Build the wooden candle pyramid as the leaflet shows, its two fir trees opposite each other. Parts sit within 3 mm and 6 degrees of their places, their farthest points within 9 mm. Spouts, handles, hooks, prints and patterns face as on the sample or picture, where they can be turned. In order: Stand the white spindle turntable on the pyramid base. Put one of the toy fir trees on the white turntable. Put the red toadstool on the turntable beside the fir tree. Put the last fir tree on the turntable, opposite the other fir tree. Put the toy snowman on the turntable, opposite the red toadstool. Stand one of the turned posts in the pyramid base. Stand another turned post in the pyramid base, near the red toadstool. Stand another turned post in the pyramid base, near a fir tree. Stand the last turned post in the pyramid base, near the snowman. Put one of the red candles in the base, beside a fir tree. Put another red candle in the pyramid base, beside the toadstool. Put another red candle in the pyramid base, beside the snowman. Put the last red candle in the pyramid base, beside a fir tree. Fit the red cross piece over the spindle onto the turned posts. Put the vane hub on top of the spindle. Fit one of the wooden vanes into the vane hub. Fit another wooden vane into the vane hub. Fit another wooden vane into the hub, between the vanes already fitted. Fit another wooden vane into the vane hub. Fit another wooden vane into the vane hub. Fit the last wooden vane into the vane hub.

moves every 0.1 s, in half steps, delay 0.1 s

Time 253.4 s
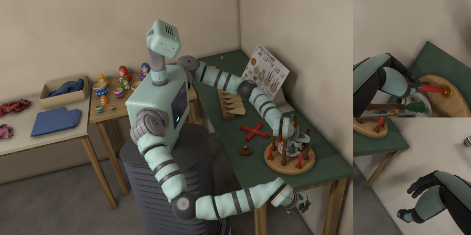C535 R568738426500600501590500543035t512515604i518563606m504563605e475701415 L596741504501598520401504485000t510466603i515457605m505463554e552693565

Lt501505501i500492502m500501505
Lt501518504i499478504m499500521
Lt501535503i501468503m498478543
Lt501539499i503468499m498458543
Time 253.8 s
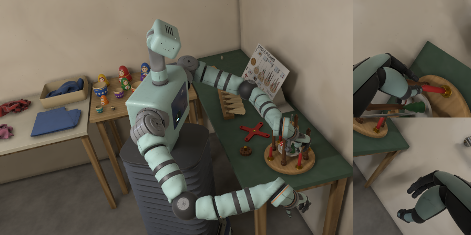C535 R568738426500600501590500543035t512515604i518563606m504563605e475701415 L596741504501598520401504485019t511482607i515437608m504463578e552693565

Li503473496m499449528
Lt501516496
Lt501506498m500483500
Li500497499m500494499
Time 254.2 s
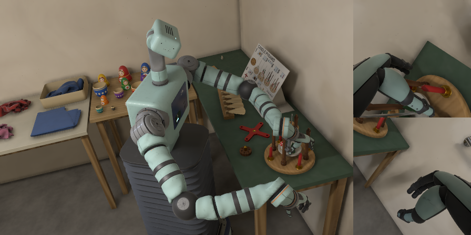C535 R568738426500600501590500543035t512515604i518563606m504563605e475701415 L597741504501598520401504485081t513510603i518413605m503413606e552693565

Lt500501500
hold
Lm500499500
L500496503498500501500t500492501i500503501m500503500
L500488503497502503500t500488501i500509501m500509500
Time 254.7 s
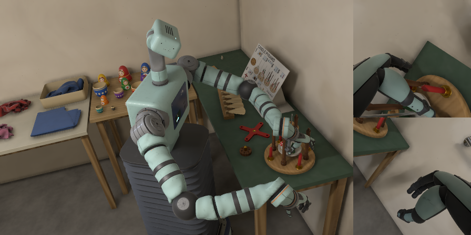C535 R568738426500600501590500543035t512515604i518563606m504563605e475701415 L597741504500598520401503485081t513511603i518411604m503411605e552693565

L503482503497506505500t500488501i500512501m500512500
L505480506495512509500t500488500i500511500m500512500
L506482511493518514500t500488500i500510499m500512500
L504488515492518515500t500487500i500510500m500512500
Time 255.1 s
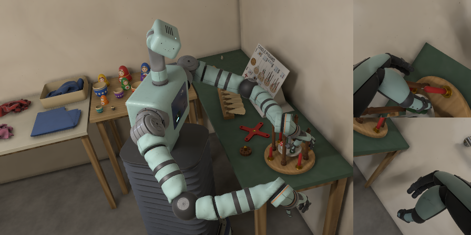C535 R568738426500600501590500543035t512515604i518563606m504563605e475701415 L597738504497598518401499490062t513498605i517423606m503422605e553692567

L506494516492516515500t500487500i500511500m500512500
L506500513493512511500t500489500i500512500m500512500
L503504510495508507500t500499500i500501500m500501500
Lt500493498i500505499m500502499
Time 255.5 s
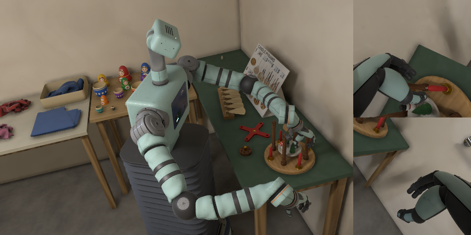C535 R568738426500600501590500543035t512515604i518563606m504563605e475701415 L599738507489599513401488503031t513482605i517438605m503438605e555691574

Lt500498500i500504500m500504500
L500496503500500500500t500496499i500505499m500504499
Lt501491498i500508498m500505499
Lt500501500i501500500m501500500
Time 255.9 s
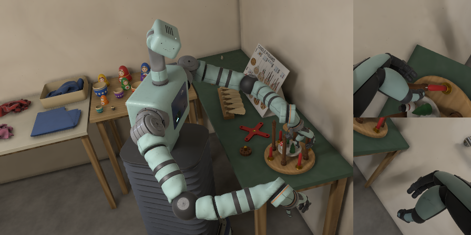C535 R568738426500600501590500543035t512515604i518563606m504563605e475701415 L599738507488598512401487504025t513479604i517441605m503441605e555691574

L497500503500498500500t500495499i500503500m500502500
L497508505500492500500t500502501i500498501m500499501
L497518505500486500500t500493499i500504500m500502500
L497524505500480500500t500504502i500498501m500500501
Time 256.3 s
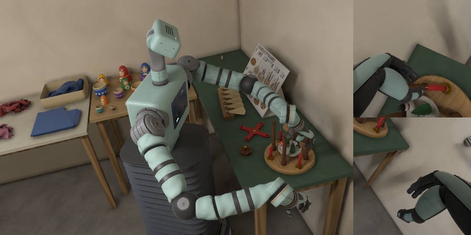C535 R568738426500600501590500543035t512515604i518563606m504563605e475701415 L599740508487598512401487500020t513475603i518444605m503442605e554692573

L495528507500478500500t500504501
L497530505500482500500
L495532504500486500500t500503500
L496530501
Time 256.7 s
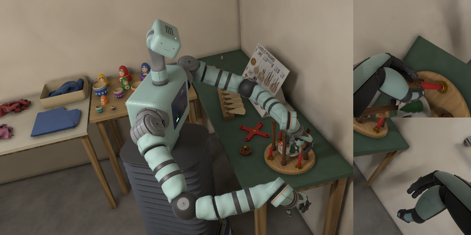C535 R568738426500600501590500543035t512515604i518563606m504563605e475701415 L599747508485598510402487486023t513478604i518443606m504442606e552696570

L494524499
L497512503
hold
L497498503
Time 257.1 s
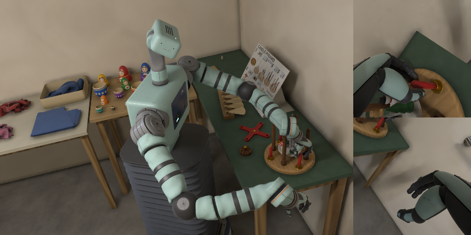C535 R568738426500600501590500543035t512515604i518563606m504563605e475701415 L598751508485598510402487484024t513479604i518443606m504442606e551697569

Lt500496500i500504500m500504500
Lt500495500i500506500m500506500
Lt500495500i500506500m500506500
Lt500496500i500506499m500506499
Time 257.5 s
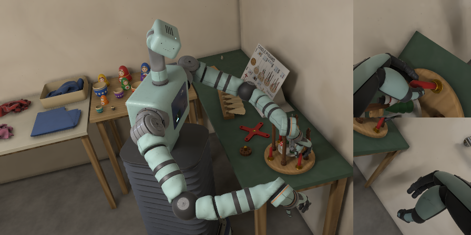C535 R568738426500600501590500543035t512515604i518563606m504563605e475701415 L598752508485598510402487484015t513475604i518448606m504447606e551697569

Lt500496500i500506500m500506500
Lt500496500i500506500m500506500
Lt500501500i500500499m500505500
Li500499499m500506499
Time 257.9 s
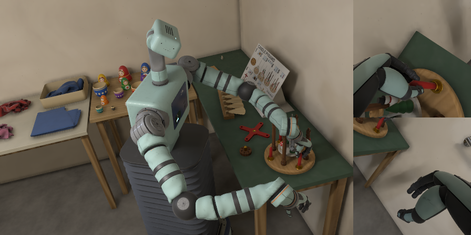C535 R568738426500600501590500543035t512515604i518563606m504563605e475701415 L598751508485598510402487484009t513473605i518451606m504453606e551697569

Lt501488496i499509497m500503498
Lt502477492i499515495m500505497
Lt501482494i499512497m500502498
L497496500505498496500t501481493i499512495m500504497
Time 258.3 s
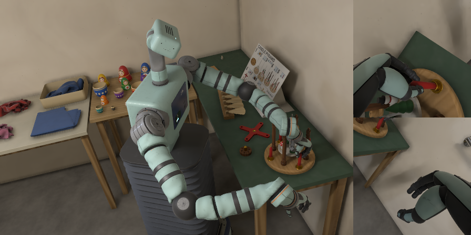C535 R568738426500600501590500543035t512515604i518563606m504563605e475701415 L598751507485598510402487484006t513472604i518452606m503455605e551697569

L495496497509498492500t501480492i499514494m501505497
L493498495511500491500m501506497
L493498495511502491500t502480492i499515494
L491500495511500491500t502479491i499516493
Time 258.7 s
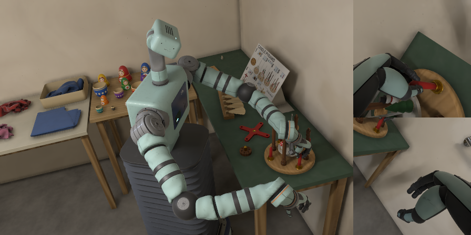C535 R568738426500600501590500543035t512515604i518563606m504563605e475701415 L597751506491598517402494483006t513472604i518452606m504454605e550697565

L492502496511500491500t503476490i499517492m500508496
L494506499t503474489i498519491
L497508503i496517492
L498510504t504475489
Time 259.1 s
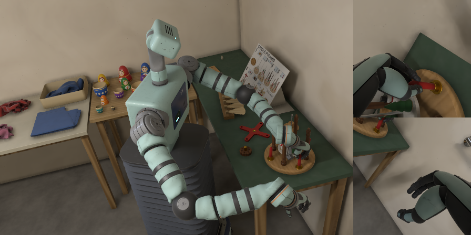C535 R567738426500600501590500543035t512515604i518563606m504563605e475701415 L597752505495597522402499483004t512471604i518454605m502454605e549697562

L499510506
L498508504
hold
hold
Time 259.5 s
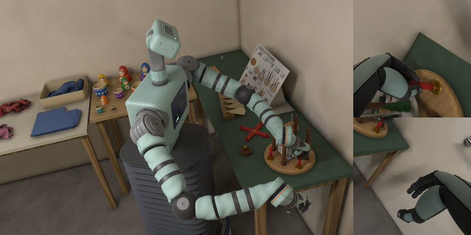C535 R568738426500600501590500543035t512515604i518563606m504563605e475701415 L597753505495597522401499483005t511471604i517453605m502454605e549697561

L497506505
L497508505
L498510504
L498502504
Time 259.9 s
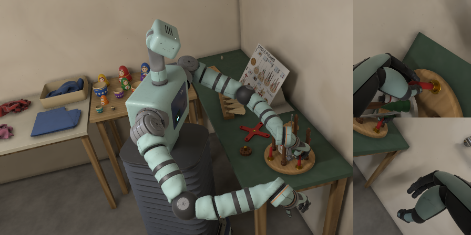C535 R568738426500600501590500543035t512515604i518563606m504563605e475701415 L597753505495597522401499483005t511471604i517453605m502454605e548698561

L498494504t504481493i499514494m501507497
L500494503t501493498i500505498m501502499
Lt500501500i501500500m500499500
Lt500501500i501499500
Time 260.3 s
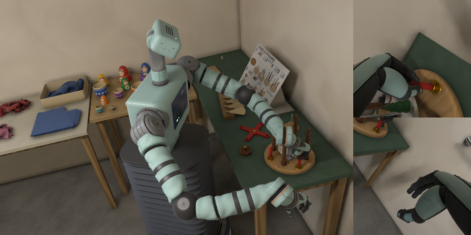C535 R568739426500600501590500543035t512515604i518563606m504563605e475701415 L597753505495597522402499483007t511472604i518452606m502453606e549698562

Lt500501500i500498500m500498500
Lt500502499i499498499m500498499
Lt500505499i499494499m500493499
Lt501506500i500492499m500491499
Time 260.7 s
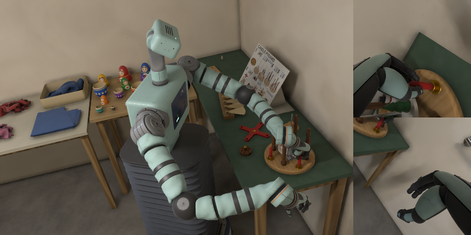C535 R568738426500600501590500543035t512515604i518563606m504563605e475701415 L597753505495597522402499483013t511475604i517449605m502450605e549698562

Lt501504501i500494500m501493500
Lt501501501m501497501
L497494503m501500500
L497480503i500501500e506486501
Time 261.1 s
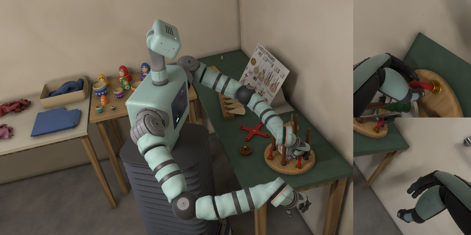C535 R568738426500600501590500543035t512515604i518563606m504563605e475701415 L597753505495597522402499483023t512478605i517443605m503443605e549698562

L498462504t500503500i501498500m500498500
L498444504t500508500i501492500m500492500
L497426503t500514500i500486500m500486500
L494408502498506501500t501517500i500483500m500483500
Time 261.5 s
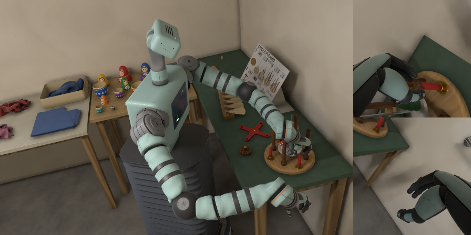C535 R568738426500600501590500543035t512515604i518563606m504563605e475701415 L597741505495597522401499483036t512485605i518436605m503436605e551693563

L491396505498512501500t501516500i500484500m500484500
L486392509497522500500
L482392515497532500500e524458545
L475396529494542499500
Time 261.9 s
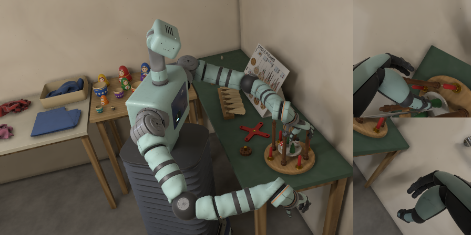C535 R568738426500600501590500543035t512515604i518563606m504563605e475701415 L594719507499598520400499499067t513500605i518421605m503421605e556685571

L466408544494550502500
L463426562493552504500
L461446579493552504500
L460468593494552505500
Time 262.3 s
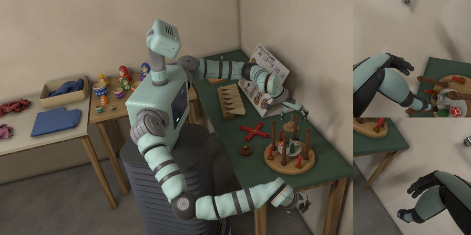C535 R568738426500600501590500543035t512515604i518563606m504563605e475701415 L587702519505599514407500537068t513501605i518420605m503420605e559682593

L459490601495552504500
L462508604495548504500e454546624
L465522605495544507500e441552617
L467536601495542507500
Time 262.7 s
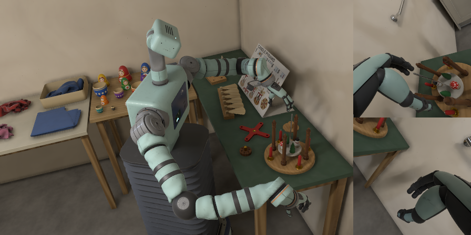C535 R568738426500600501590500543035t512515604i518563606m504563605e475701415 L579703541507600507427500568068t513501605i518420605m503420605e549690620

L469548594497540505500
L470556590499538506500e414546584
L472562585498536507500e410548570
L474570581497536505500e411548556
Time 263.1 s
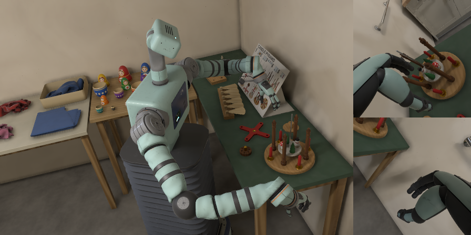C535 R568738426500600501590500543035t512515604i518563606m504563605e475701415 L572715560505600503450500586068t513501605i518420605m503420605e531700640

L475578576498536504500e415548542
L475584567499534506500e424544524
L476586559499534506500e433540514
L475590552501532504500e441540505
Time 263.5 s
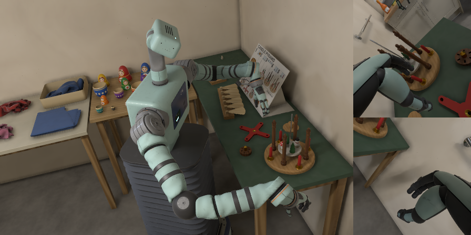C535 R568738426500600500590500543035t512515604i518563606m504563605e475701415 L567733575502600500475500597068t513501605i518420605m503420605e513711646

L477594545501526504500
L478590536500518503500
L479582528501512502500
L483562520
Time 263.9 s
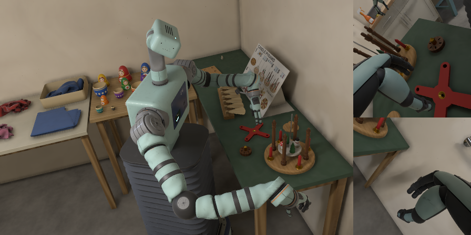C535 R568738426500600500590500543035t512515604i518563606m504563605e475701415 L563754583499600500489500599068t513501605i518420605m503420605e502718645

L489540512502502499500e480522488
L494518505
hold
L498496501500500500500
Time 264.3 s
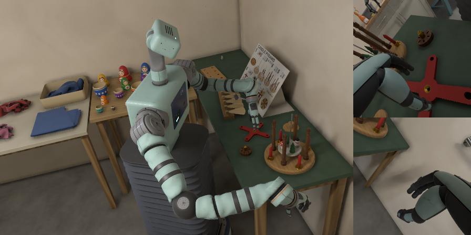C535 R568738426500600500590500543035t512515604i518563606m504563605e475702415 L561760585500600500490500600068t513501605i518420605m503420605e499721644

hold
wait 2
L499498498
L500504497
L502514496
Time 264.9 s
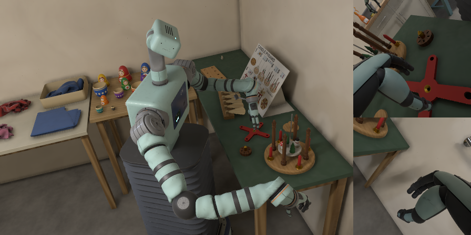C535 R568738426500600500590500543035t512515604i518563606m504563605e475702415 L561760585500600500490500600068t513501605i518420605m503420605e499721644

L500526497500502500500
L497538497
L499540498t500496500i500505500m500505500
L498532501
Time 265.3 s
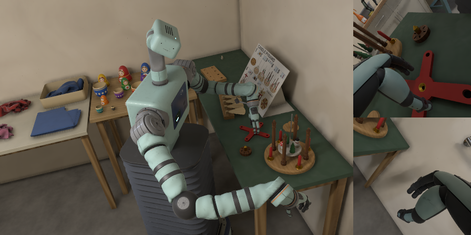C535 R568738426500600500590500543035t512515604i518563606m504563605e475702415 L562767584499600500492500600068t513501605i518421605m503420605e499724641

L497518500
L497506500i500502500m500501500
Lt500491500i500507500m500503500
Lt499496500i500503500m500504500
